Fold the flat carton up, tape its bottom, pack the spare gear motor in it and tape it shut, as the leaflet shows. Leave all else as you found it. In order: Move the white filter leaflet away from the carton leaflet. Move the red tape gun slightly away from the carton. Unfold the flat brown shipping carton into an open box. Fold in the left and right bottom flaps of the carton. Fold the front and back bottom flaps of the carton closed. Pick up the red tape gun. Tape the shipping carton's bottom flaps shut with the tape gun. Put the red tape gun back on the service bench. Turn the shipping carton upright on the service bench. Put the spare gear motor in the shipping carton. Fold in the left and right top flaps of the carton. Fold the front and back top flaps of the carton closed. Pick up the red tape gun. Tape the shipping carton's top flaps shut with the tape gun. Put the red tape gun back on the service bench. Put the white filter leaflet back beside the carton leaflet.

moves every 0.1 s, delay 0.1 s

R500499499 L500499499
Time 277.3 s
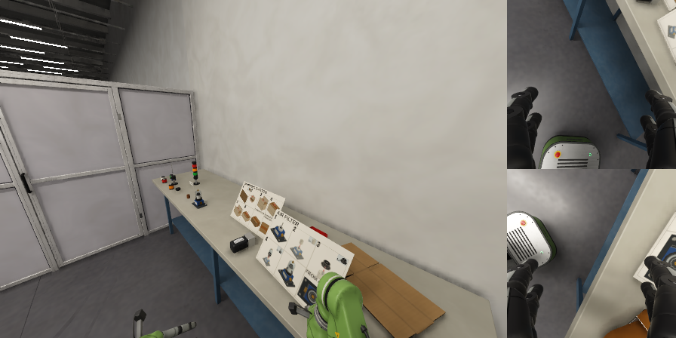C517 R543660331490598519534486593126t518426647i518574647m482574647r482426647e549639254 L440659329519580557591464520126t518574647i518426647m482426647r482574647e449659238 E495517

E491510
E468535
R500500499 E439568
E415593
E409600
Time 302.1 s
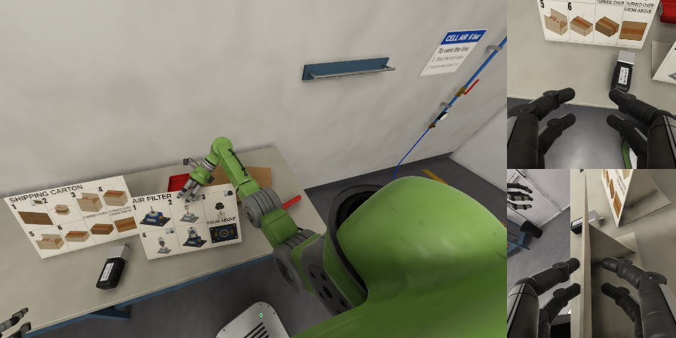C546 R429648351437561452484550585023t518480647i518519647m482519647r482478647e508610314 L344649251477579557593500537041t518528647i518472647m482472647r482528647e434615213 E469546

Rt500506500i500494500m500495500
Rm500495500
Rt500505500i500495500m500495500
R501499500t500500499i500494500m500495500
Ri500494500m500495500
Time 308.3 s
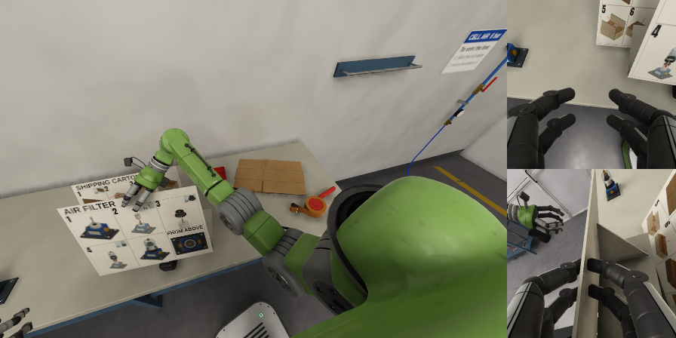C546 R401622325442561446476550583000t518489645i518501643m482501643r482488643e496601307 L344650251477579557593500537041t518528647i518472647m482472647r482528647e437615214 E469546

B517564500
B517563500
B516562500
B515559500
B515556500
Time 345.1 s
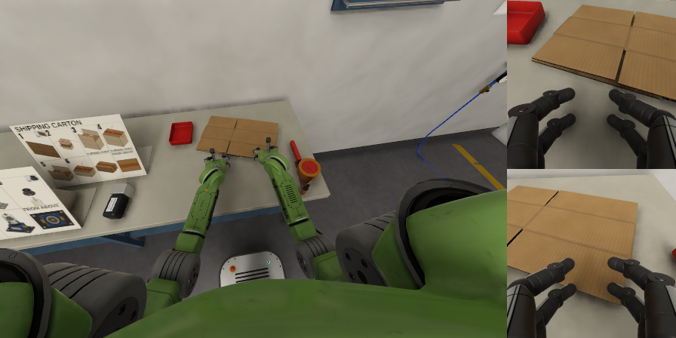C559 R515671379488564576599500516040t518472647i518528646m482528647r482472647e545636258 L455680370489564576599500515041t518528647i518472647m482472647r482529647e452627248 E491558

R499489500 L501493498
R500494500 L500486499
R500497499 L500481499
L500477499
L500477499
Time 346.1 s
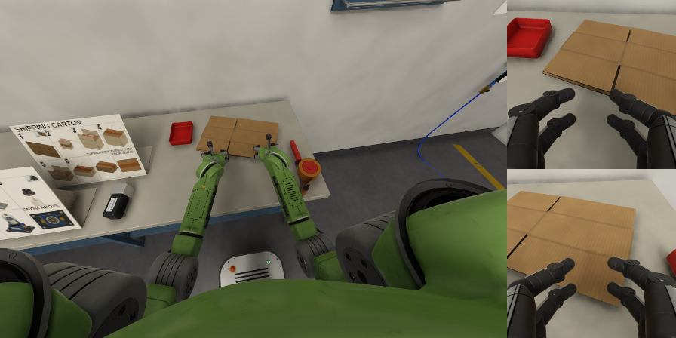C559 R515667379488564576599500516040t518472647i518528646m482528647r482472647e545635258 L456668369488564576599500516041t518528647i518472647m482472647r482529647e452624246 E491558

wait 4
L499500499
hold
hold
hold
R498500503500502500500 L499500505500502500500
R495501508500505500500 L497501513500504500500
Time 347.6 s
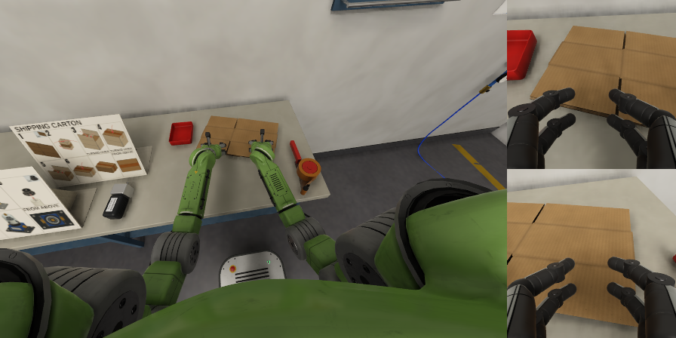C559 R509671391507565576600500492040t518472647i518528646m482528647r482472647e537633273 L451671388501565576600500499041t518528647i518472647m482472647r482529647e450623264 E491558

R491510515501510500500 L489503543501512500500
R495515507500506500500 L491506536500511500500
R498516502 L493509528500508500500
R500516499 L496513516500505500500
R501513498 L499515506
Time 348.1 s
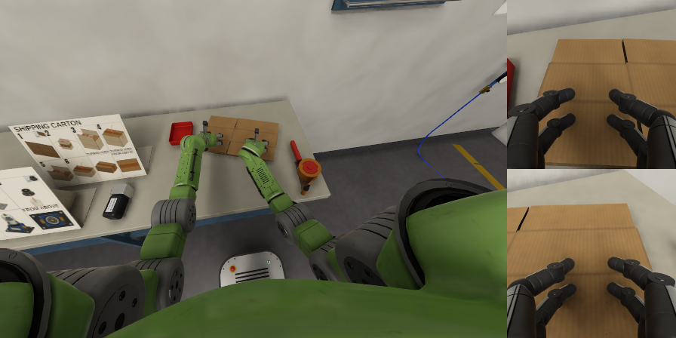C559 R506677395514564575598500482040t518472647i518528646m482528647r482472647e533632279 L448674405513565575599500483041t518528647i518472647m482472647r482529647e447618281 E491558

R501509498 L500516499
R501506498 L500514498
L500511499
L500510499
R501508499499500500500m500501500 L500509498
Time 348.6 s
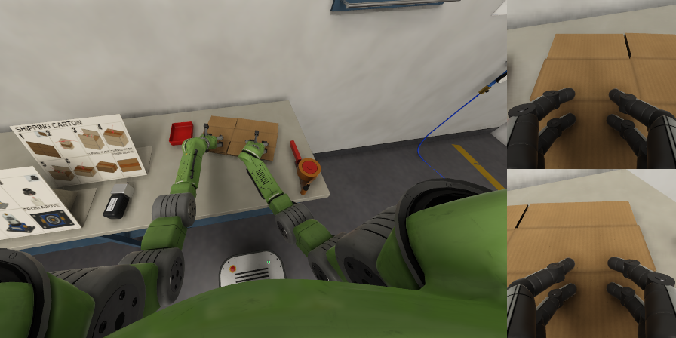C559 R506679396514563576598500482040t518472647i518528646m482527646r482472646e532632281 L447680407514564576598500482041t518528647i518472647m482472647r482528646e445619286 E491558

L500509498
Rr500500501
hold
Rm500501501
R502508498r500499501 L501509496499500501500r500500501
R503508497499499500500 L502509494499499501500
R505508495499498500500 L503509490499498501500
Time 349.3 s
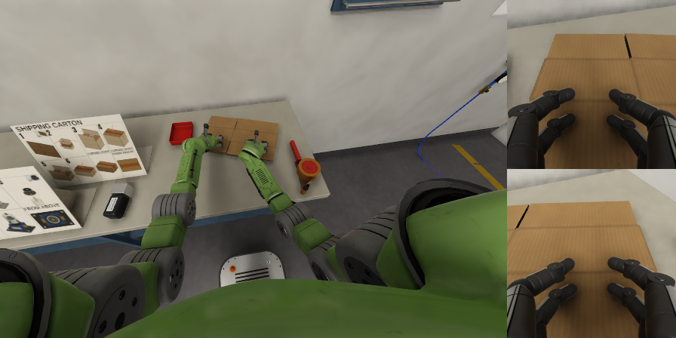C559 R506679396514563576598500482040t518472647i518528646m482528646r482473647e533632280 L447680407514563576598499482041t518528647i518472647m482472647r482528646e446619286 E491558

R506508493499498500500 L503509486499498501500
R506508491499497499500r500499500 L504509483499498502500
R506508490498497499500m500503501 L504509482498498502500
R507508490498497499500 L505509483498497501500r500503501
R507508491498497499500m500504501r500501500 L505508485498497501500r500504501
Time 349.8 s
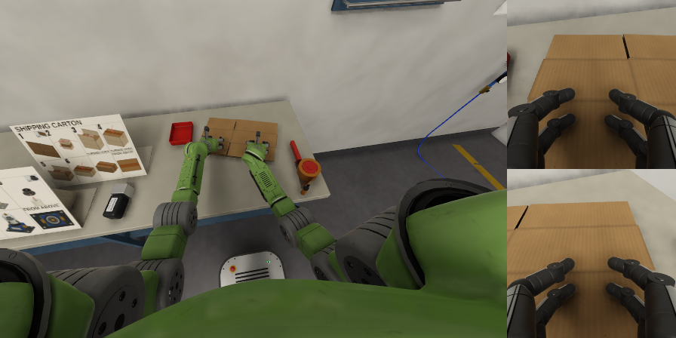C559 R507679394510563577599501486040t518472647i518528646m482526646r482471647e535633277 L449680402511563577599499487041t518528647i518472647m482472647r482525646e447621280 E491558

R506508493r500502500 L504508488r500505501
R504508495499498499500m500505501 L502508490r500506502
R503508496r500503500 Lr500507502
R503508496m500506501 Lr500508502
R503508496498500499500r500503500 L502508496498500501500
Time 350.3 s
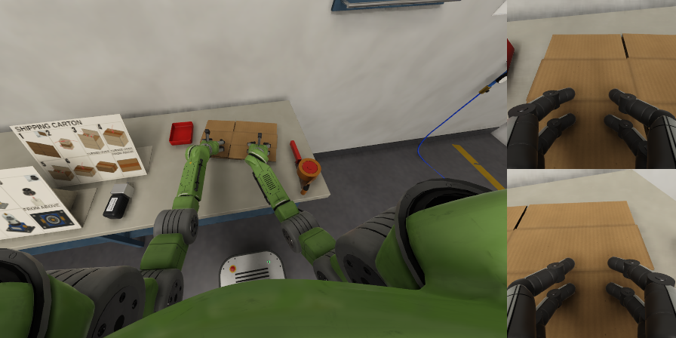C559 R509679392507563577599501490040t518472647i518528646m482526646r482470647e537634274 L449680399509563577599499490041t518528647i518472647m482472647r482525646e448622275 E491558

Rm500506501 Lr500509502
Rm500506501r500504499
Rm500506501 L502508495499500501500r500510502
R504508495498499499500 L503508493
R505508494m500507502 L503508490499499501500r500511502
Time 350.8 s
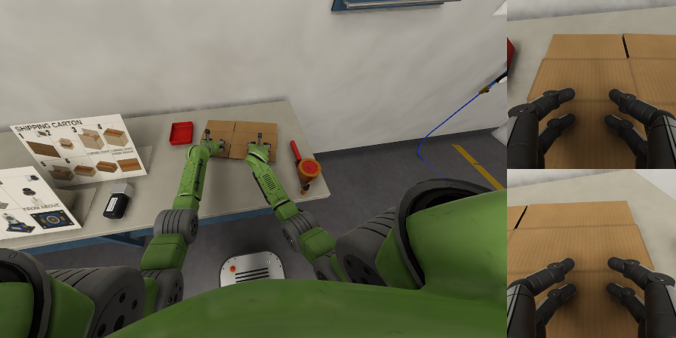C559 R509679392507563577599501490040t518472647i518528646m482527646r482472647e537634274 L450680399508563577600499490041t518528647i518472647m482472647r482525646e448622275 E491558

R506508492499497500500 L505508485498498501500
R507507490499496500500 L506508481498496501500r500510502
R508508488498495500500r500500501 L507508479498496501500
R508508489498495500500m500505501r500498500 L506509478499495501500r500510502
R507508489499495500500r500498500 L506509478499495501500r500509501
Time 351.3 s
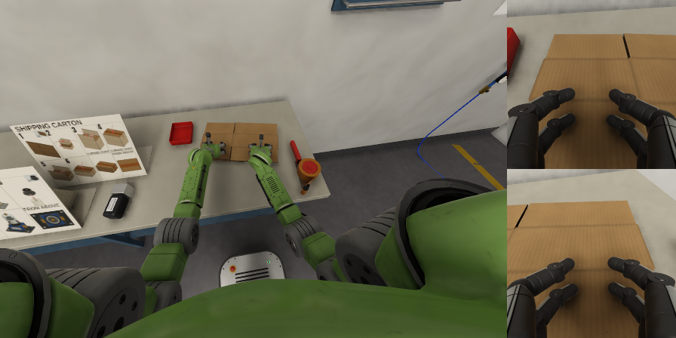C559 R510679390504563577600500496040t518472647i518528646m482529647r482474646e539635271 L451679393504563577600499495041t518528647i518472647m482472647r482528647e450624269 E491558

R506508489499496500500m500504501r500498500 L506509478498495501500
R506508489498496501500m500503501 L506509478498496501500
R506508489498495501500m500502501r500498501 L506509478498496501500r500506501
R506508489499495501500m500501500 L505508478498496502500
R505508489499495500500m500500501 L505508478498495502500r500506502
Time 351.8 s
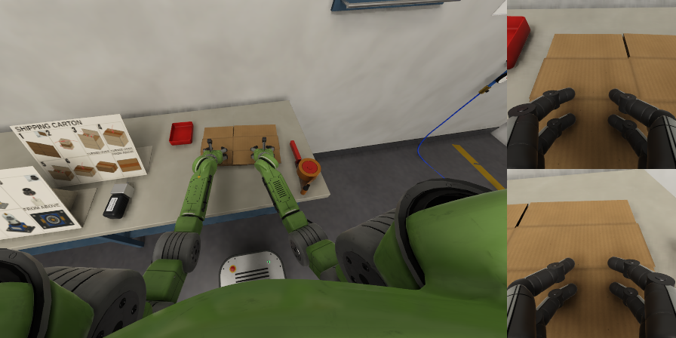C559 R512679386497563577600500504040t518472647i518528646m482531647r482472646e542636265 L453680384498563578600498504041t518528647i518472647m482472647r482530646e451625259 E491558

R505508489498496500500m500499500 L505508478498495501500r500505502
R504508489498496500500 L504508479498495501500r500504502
R504508489498495500500m500498500 L504509479498496501500r500504501
R504508490499495500500r500499500 L504509480498496502500
R504508492m500497500 L503509484498497502500r500503501
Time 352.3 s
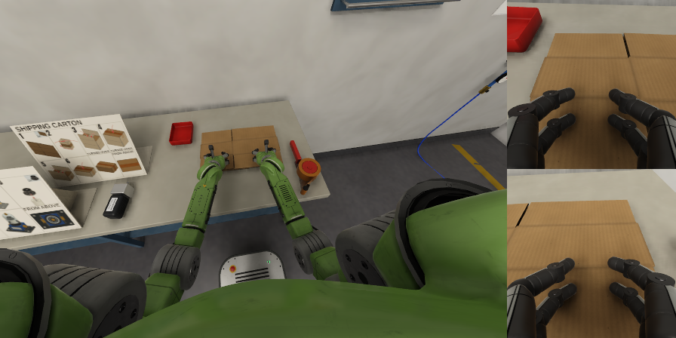C559 R514679381490563577599500513040t518472647i518528646m482531647r482472647e545636260 L455679374491563577599498513041t518528647i518472647m482472647r482530647e452627250 E491558

R503508493498498500500 L502509488r500503501
Rm500497499 L501509492498499501500
hold
Rm500497499 Lr500502501
Rm500496500r500501500
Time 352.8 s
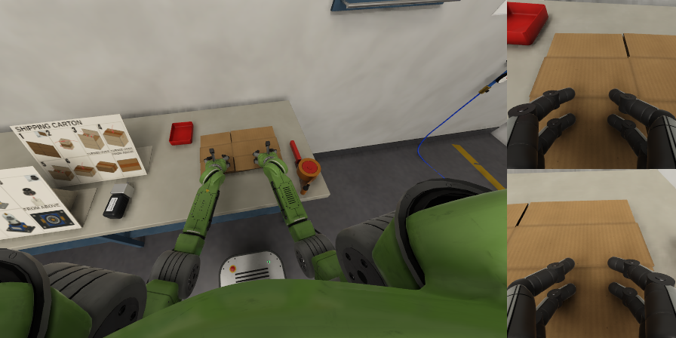C559 R514679380488563577599500516040t518472647i518528646m482530647r482471646e545636259 L455680371488563577599498516041t518528647i518472647m482472647r482529647e452627248 E491558

R501507497 L500508496r500502500
R501503497m500496500 L500504496
R501498497 L500499496
R500488497m500496499 L501489497498501502500
R499478497500498499500t500497500i500503500m500500499r500498500 L502479499499503501500r500500501
R497477495500495496500t500491500i500508500m500509500r500492500 L506475504499507501500r500498500
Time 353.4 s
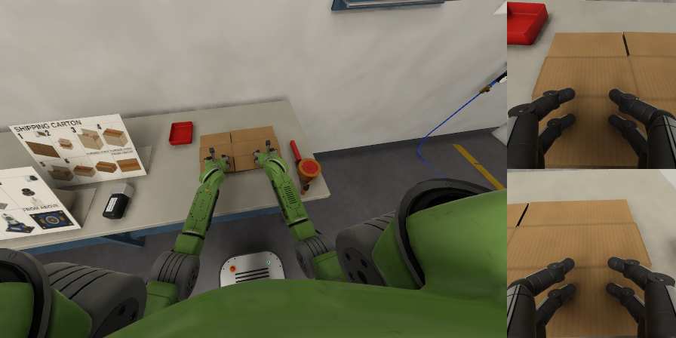C559 R514676379488564576599500516040t518472647i518528646m482526646r482472646e545636258 L456677369488565575599500516041t518528647i518472647m482472647r482531647e452626246 E491558

R495483492500492492500t500490500i500510500m500512501r500491500 L509481507498511501500
R492490491500489489500 L513487512498515501500r500498499
R491495491500486487500i500504500m500505500r500496500 L515491514498518501500
R491497490499485487500 L517493516497519501500
R491496489499485487500 L517493516497520501500
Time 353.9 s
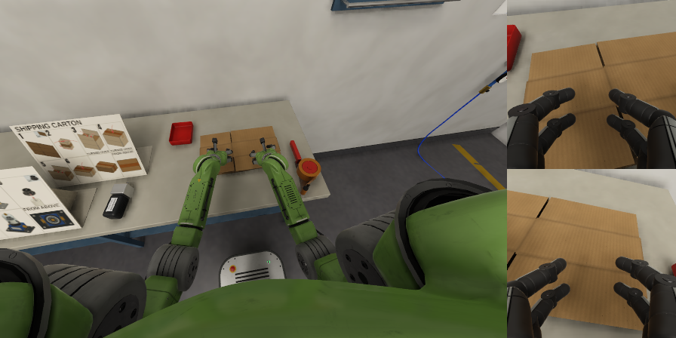C559 R511670375486567573593483534060t518462647i518538646m482537647r482463646e545634257 L462669375505567574600502492041t518528647i518472647m482472647r482528646e452623251 E491558

R491496489500485486500 L518493515497520501500
R491496489500485486500 L518493515497520501500
R491496489499486487500 L517493515497520501500
R491496489499486487500 L517493515497520501500
R491496489500485486500 L517493516497520501500
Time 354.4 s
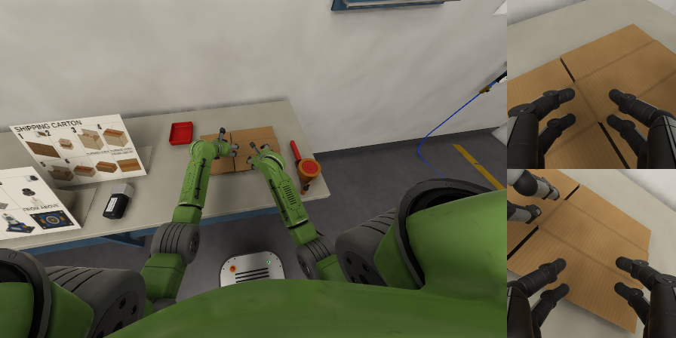C559 R506668370484571568574463556060t518462647i518538646m482538647r482462646e545633256 L472666383528571564590503457041t518528647i518472647m482472647r482528646e451619264 E491558

R491497489500485486500 L517493516497519501500
R491497489499486487500 L517493516497519501500
R491496489499486487500 L518493516497520501500
R490496489499485487500 L517492516497519501500
R490497489499485486500 L516493514497518501500
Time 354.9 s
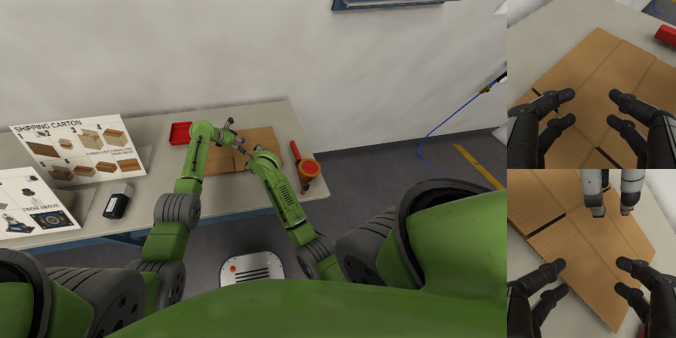C559 R502666364485575564546448572060t518462647i518538646m482538647r482462646e545632256 L482663392547575547570501429041t518528647i518472647m482472647r482528646e451612283 E491558

R491496489499485486500 L512494510498514501500
R491496489500486486500 L508495506499509501500
R490496488500486487500 L504497502499504500500
R490496488499485487500
R491496488499486487500 L500499498500500500500
